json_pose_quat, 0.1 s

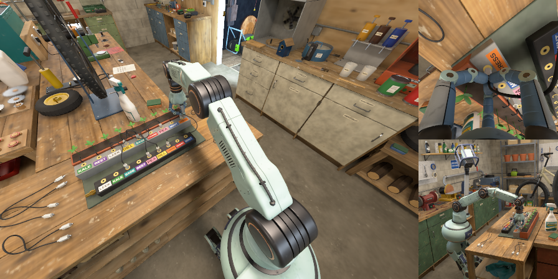R 631 -70 968, -6 6 -100, -43 90 8, 3, tips 0 -9 130, 9 5 131, -8 5 131. Base. Camera 32 165 1511, 50 -37 -78, -60 -80 0
{"arm": {"position": [0.631, -0.070, 0.968], "rotation": [0.024, 0.223, -0.974, -0.038], "gripper": 0.003, "thumb": [0.000, -0.009, 0.130], "index": [0.009, 0.005, 0.131], "middle": [-0.008, 0.005, 0.131]}, "base": [0.000, 0.000, 0.000]}

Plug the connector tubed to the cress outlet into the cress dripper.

{"arm": {"position": [0.631, -0.070, 0.950], "rotation": [0.028, 0.223, -0.974, -0.039], "gripper": 0.000, "thumb": [0.000, -0.002, 0.126], "index": [-0.002, -0.001, 0.124], "middle": [0.003, -0.001, 0.123]}}
